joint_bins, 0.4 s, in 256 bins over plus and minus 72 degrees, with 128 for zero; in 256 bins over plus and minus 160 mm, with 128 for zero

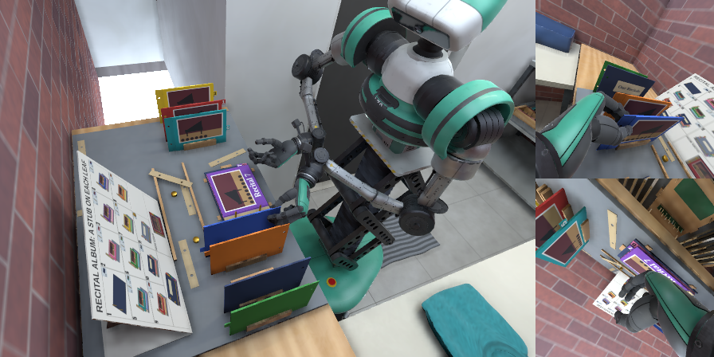R joints 22 46 -77 123 -56 -74 -84, 424 -120 145, 87 1 49, 49 0 -87, 26, tips 15 26 124, 23 67 125, 6 67 125, -10 40 66, -22 39 60. L joints 6 11 -43 113 -60 -93 147, 468 132 128, 91 1 -42, 1 -100 0, 0, tips 15 -41 124, 23 -54 125, 7 -54 125, -10 -40 59, -21 -40 54. Torso joints 323. Base. Camera 749 591 868, -32 -59 -74, -92 37 11

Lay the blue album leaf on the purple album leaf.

128 128 128 128 128 128 128 70 128 128 128 128 128 128 128 128 128 128 128 128 128 128 128 130 127 129 134 129 124 120 0 128 128 128 128 128 128 128 128 128 128 127 127 128 128 127 128 128 128 128
